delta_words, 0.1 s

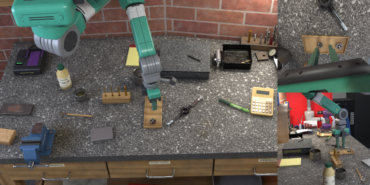R -47 1320 1154, 0 100 1, 20 1 -98, 32. Base. Camera 1372, -6 73 68, 100 8 0

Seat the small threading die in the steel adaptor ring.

R left 1 away 10
